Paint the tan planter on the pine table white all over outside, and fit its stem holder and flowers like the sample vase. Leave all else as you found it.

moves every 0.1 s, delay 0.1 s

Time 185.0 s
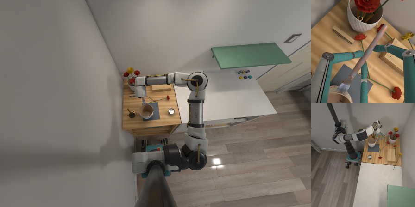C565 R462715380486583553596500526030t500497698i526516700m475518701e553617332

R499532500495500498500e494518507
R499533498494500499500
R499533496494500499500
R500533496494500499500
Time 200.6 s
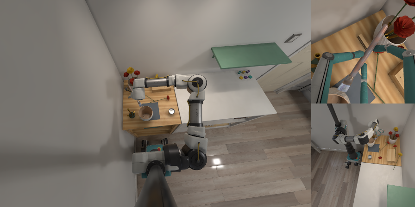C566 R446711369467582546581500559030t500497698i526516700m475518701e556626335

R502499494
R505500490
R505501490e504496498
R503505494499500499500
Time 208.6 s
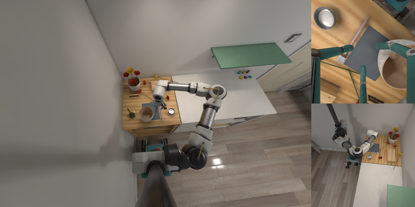C565 R502728340500600500402500482058t500469700i534519700m469518700e587640330

R424470494500494500500i496498500
R418483493500494500500i496498500e425489516
R416493493500494500500
R416498493501495501500
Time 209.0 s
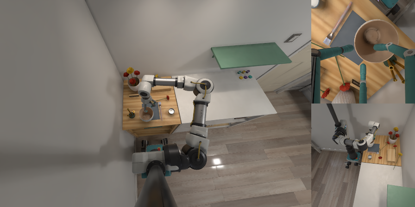C566 R477716339501600499403501475051t500469700i529517700m473516700e565634336

R417500493501495501500
R421501493501496501500
R429503493501496501500
R449510495
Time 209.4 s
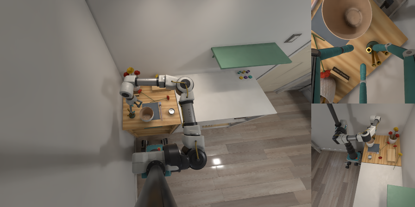C566 R450715337501600499405501469050t500469700i528516700m473516700e537634337

R471515497
R489513498
R497507499
hold
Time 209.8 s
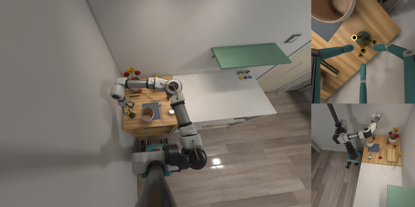C566 R437719336501600500406501467050t500469700i528516700m473516700e525637335

hold
hold
hold
hold
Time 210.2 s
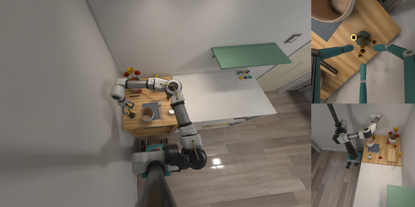C566 R436720336500600500406500467050t500469700i528516700m473516700e525637336

R500499499
hold
hold
R500510499t500506500i495497500m505497500
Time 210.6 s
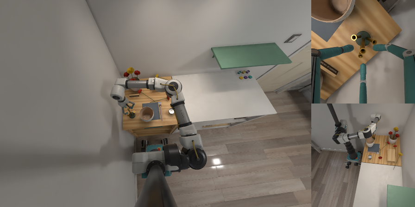C566 R437720336500600500406500467050t500469700i528516700m473516700e525637336

R499519499
R499524499t500505500i495497500m505497500
R498520499t500504499i495497499m505497499
R499513499t500501500i499499500m501499500
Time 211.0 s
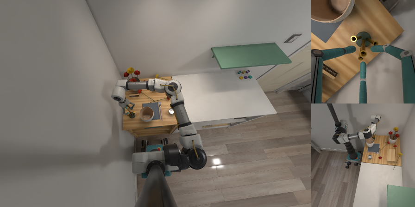C566 R437725336500600500406500467039t500475700i523513700m478513700e525640336

hold
hold
hold
hold
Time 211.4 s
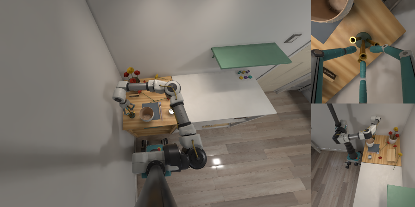C566 R437729336500600500406500467036t500476700i521512700m479512700e525642336

Rt500506500i495497500m505497500
Rt500512500i490494500m510495500
Rt500505498i494496498m506497498
Rt500515494i480489492m520489492
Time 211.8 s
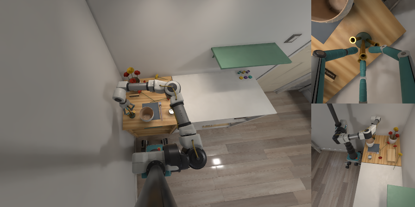C566 R437729336500600500406500467024t500482700i516509700m484509700e525642336

Rt500503500i497499500m503498500
Rt500507499i491495497m509495497
Rt500518493i475486488m525486488
Rt500521490i471482484m530483484
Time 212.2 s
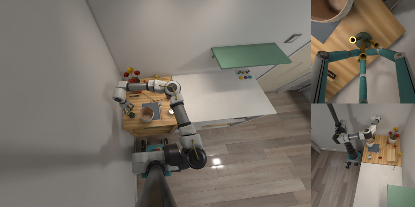C566 R437728336500600500406500467008t500489698i509505698m491505698e525642336

Rt500512495i481488491m519489491
Rt500509496i483489492m517493492
R500497498t500509497m517495493
R500493498t500509497i484489492m517496493
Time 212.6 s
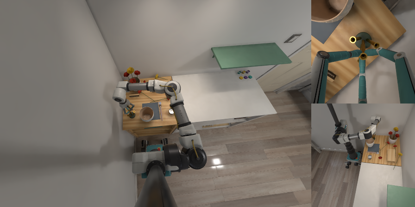C566 R437729336500600500406500467006t500491697i508505697m492503697e525642336

R500484498500499500500
R501473499t500511496i482489492m518495493
R504459499500498500500t500513495i478489490m520492491
R508446498500496500500t500515494i475488488m522490490
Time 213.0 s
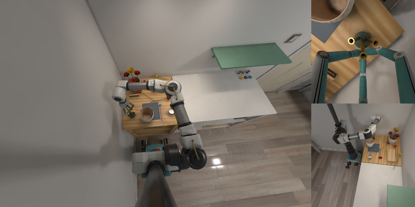C566 R437725335500600500406500466006t500490697i510504698m493504697e525640336

R513437497500494500500t500516494i474487487m523490489
R518434495500493499500t500515494
R527438494500492499500
R535448493500492499500t500514495m522491490
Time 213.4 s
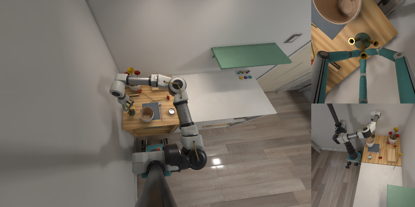C566 R441706335500600500408500461005t500491697i509505698m493504697e530630335

R546463492500493500500
R556478491500493500500
R560489491500493499500t500513495i475487488m522492490
R558495491499494499500i476488488
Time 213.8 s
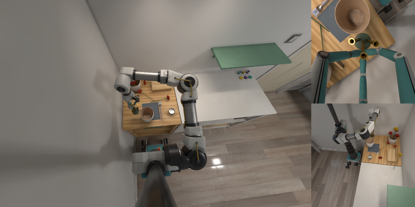C566 R456691333499600501412500453005t500491697i509505698m493504697e545623334

R549498491499495499500
R538498493
R524499495500498499500
R511498497
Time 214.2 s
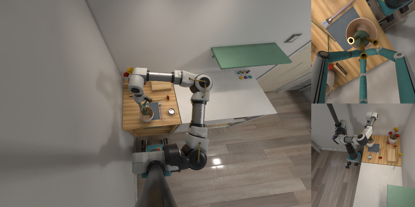C566 R473691331499600500415500447005t500491697i509505698m493504697e562623333

Rt500512495m521493490
R499498498
hold
Rt500513495i474488487m523492490
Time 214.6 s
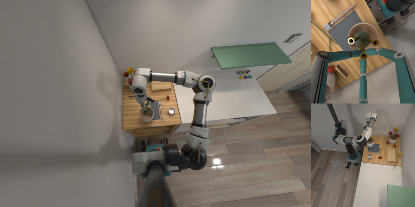C566 R476691330500600500416500446005t500491696i509505698m493505697e564623333

hold
R499499499500501500500
R499504500498507500500
R499512502496512500500
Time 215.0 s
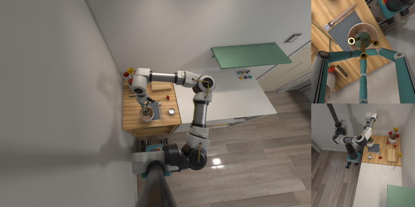C566 R476691330500600500415500447005t500491696i509505698m493505697e564623333

R499523502496513500500
R499533501
R499542499499504499500
R499548498
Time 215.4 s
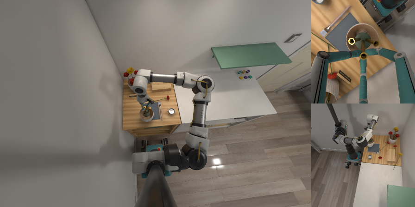C566 R476698331500600496409498458005t500491696i509505698m493505697e565628334

R499550498
R499548499t501512496m523493490
R499541499
R499532499
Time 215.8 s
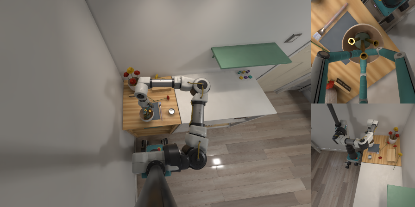C566 R477715330501600495409499459005t500491697i509505698m493505697e564636336

R499523499i475489488m522493490
R499517498t501511496i476490489m521494491
R499511499
R499508499t501510496i477490489
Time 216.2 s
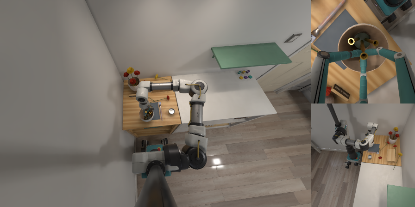C566 R476725330501600496409499459006t500491697i509505698m493505697e564642337

R499504499t501509497
Rt501509497i476489489m520494492
Rt501510496i474488487m521494491
hold
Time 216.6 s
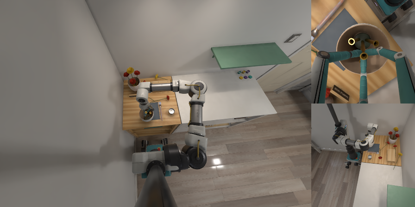C565 R476727331501600496409499459006t500491697i509505698m493505697e563643338

Rt501510496i475489488
R499498499t501510496i474488487m522493490
hold
hold
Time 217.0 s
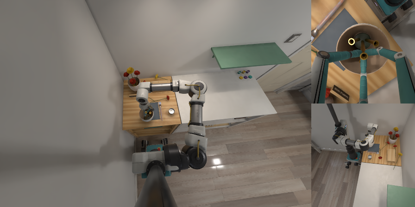C565 R476727331501600496409499459005t500492696i509505697m493505697e563643338

R499499499t501510497i473488487
R499498499
hold
hold
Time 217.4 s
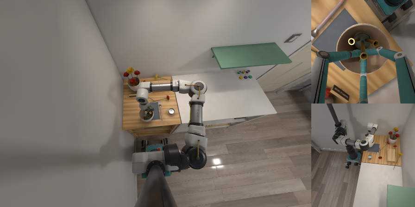C566 R476727331501600496409499459006t500491697i509505697m493505697e563643338

hold
Rt501510496m521494491
R499501499t500505498i487494494m510497496
R500502499t500499500i500500501m500500501
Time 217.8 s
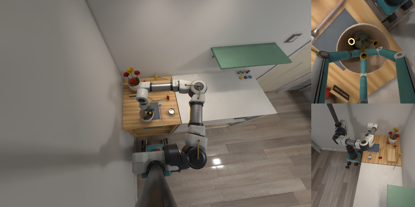C566 R476727331501600496409499459006t500491697i509505697m493505697e563642338

R500503499i501500500m499500500
Rt500498500i501501500m499501500
Rt500498500i501501499m499501499
Rt500497500i502501500m498502500
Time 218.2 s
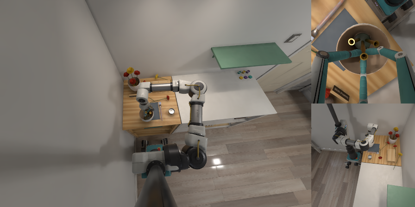C566 R476728331501600496409499459010t500489697i511506698m491506698e563643338

Rt500489501i509505501m490506501
Rt500483502i514508501m484508502
Rt500484502i514508501m484508502
Rt500490501
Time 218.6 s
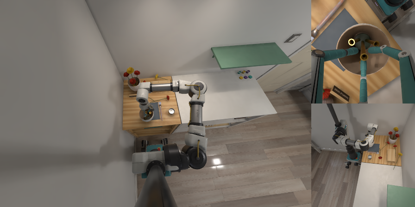C566 R476728331501600496409499459033t500477698i520511699m481512698e563643338

hold
hold
Rt500499500
Rm499500500
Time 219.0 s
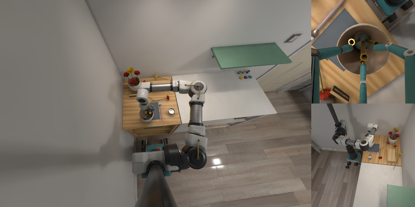C566 R476728331501600496409499459052t500467699i528516699m472516700e563643338

hold
hold
R499498499
hold
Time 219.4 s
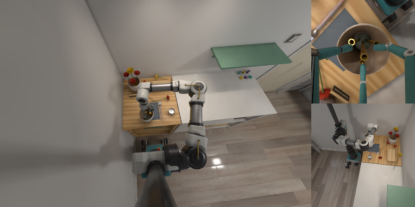C566 R476728331501600496409499459053t500467699i528516699m471516700e563643338

hold
R499497498
R499488500501501501500
R499474502502501501500
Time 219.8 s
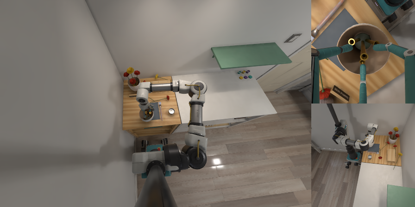C566 R476728331501600496409499459053t500467699i528516699m471516700e563643338

R498459511505502502500
R497446523509504502500
R495442538513506504500
R494446551515508505500
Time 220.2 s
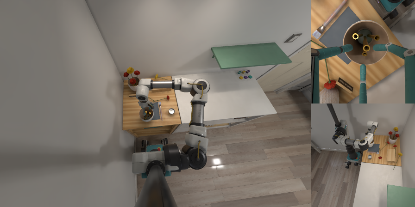C566 R476716335498600501408499461053t500467699i528516699m471516700e565636336

R493458561517509506500
R492470568518510507500
R491482573519510508500
R491491575519509509500e503499499
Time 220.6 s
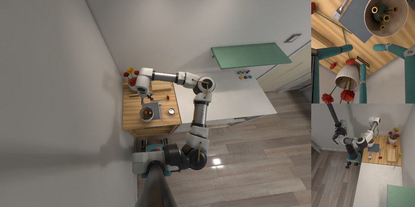C566 R473700356493598520405499470053t500467699i528516699m471516700e567628334

R492499576519509509500
R492504576519508509500
R492514573517508509500
R491526570516507509500
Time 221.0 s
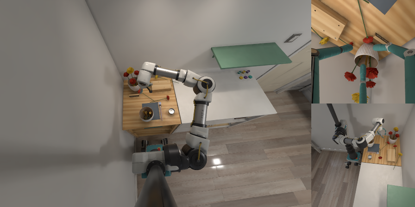C566 R470698384486590541402494480053t500467699i528516699m471516700e567628334

R492541564512505507500
R493554555508503505500
R494564546e484540509
R494571538e480542508
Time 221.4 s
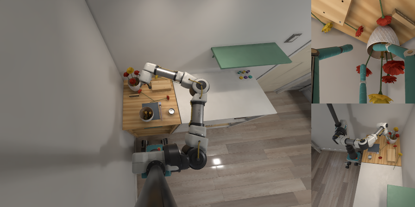C566 R468710408482582555402488486053t500467699i528516699m471516700e563638337

R494572533502500500500e478542506
R494570530
R494558526
R494543521
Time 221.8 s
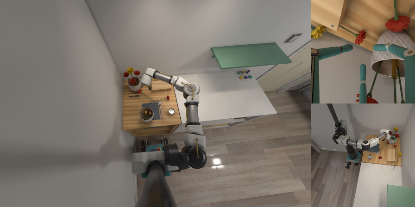C566 R466734421482581556402488486053t500467699i528516699m471516700e555653339

R495526514
hold
hold
hold
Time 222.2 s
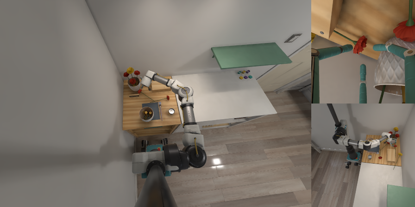C566 R465746427482581556402488486053t500467699i528516699m471516700e550661339

hold
R499499499
R499501500
R499507504
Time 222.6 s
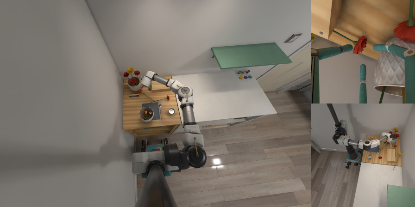C566 R465746427482580557402488486053t500467699i528516699m471516700e550661340

R499513509
R498517512
R497517512500500501500
R496514509
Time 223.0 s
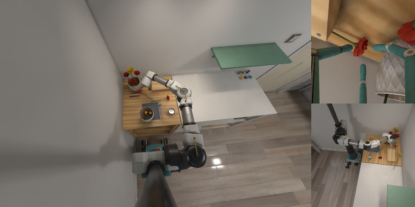C566 R464750430482580557402488486053t500467699i528516699m471516700e547664339

R496510507
hold
hold
hold
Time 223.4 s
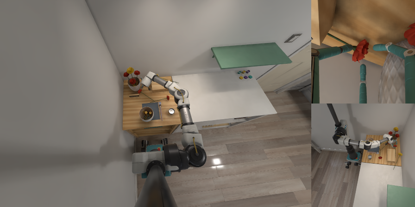C566 R463754433481581556402487486053t500467699i528516699m471516700e544668339

hold
hold
Rm501500500
Rt500506500i495498500m506497500
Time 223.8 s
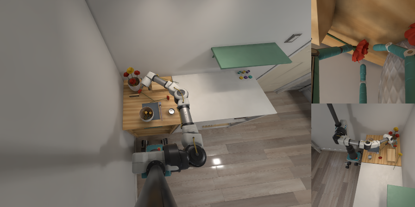C566 R463754433481580556402487486053t500467699i528516699m471516700e544668339

Rt500511500i490495500m510494500
Rt500511500i490494500m510494500
Rt500511500i491494500m510494500
Rt500502499i498498499m504498498
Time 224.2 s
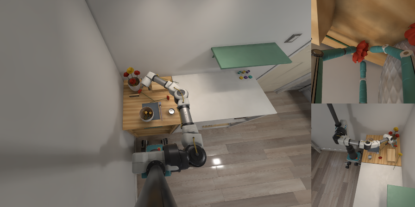C566 R463754433481580556402487486033t500477699i520512699m480511700e544668339

Rt500505498i495497498m508494496
hold
R499499499t500508498i494497498m507494498
Ri495497499m506494499
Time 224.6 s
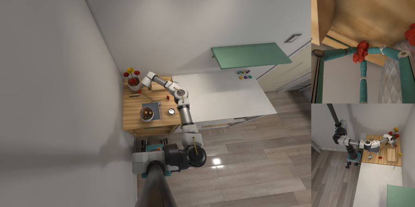C566 R463754433481580556402487486027t500478699i516509698m484511698e544668339

Ri496497499
Ri497496499m506493498
hold
hold
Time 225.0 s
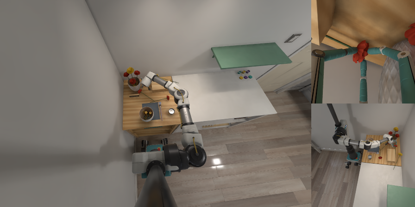C566 R463754433481580556402487486026t500479699i515510698m484511699e544668339

R503493501
R507484504
R513469507m505492498
R516455507t500505499i500498500m503494499
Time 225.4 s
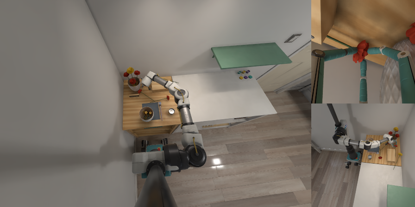C566 R464753434481580556402487486026t500479699i515509698m484511699e545668339

R515440503t500504499
R510429496t500505499e520462501
R504423488
R499421481
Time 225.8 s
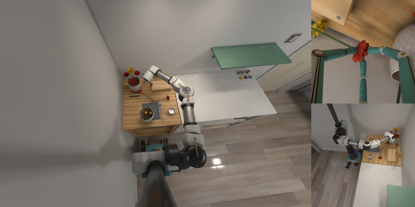C566 R469735436481580557402487486027t500479699i516509699m483510700e552658339

R495421477
R494422476499499500500
R496422476494495504500
R498423474488491508500
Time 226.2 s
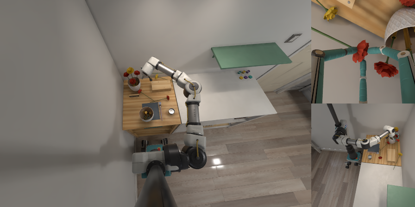C566 R469708429481580557402487486027t500478699i516509699m483510700e557643338

R501425471483488512500
R500429465480486515500t500507498i499497499m504494498
R499437457477484517500t500508498i498496499m505493498
R498446450475482519500m505493497
